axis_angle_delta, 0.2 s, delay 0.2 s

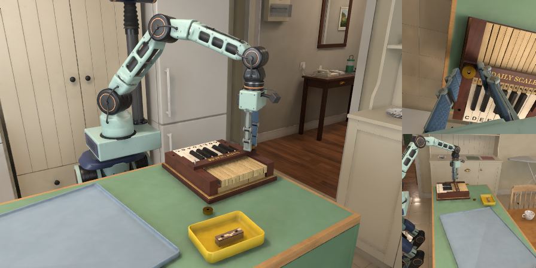R 524 295 105, -1 -1 -100, 45 -89 0, 38. Base. Camera 1254 -379 472, -79 52 -32, 55 84 0

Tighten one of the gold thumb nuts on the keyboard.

position: 0.0 0.0 0.0; rotation: 0.01 0.00 1.00 53.7
base: 0.0 0.0 0.0
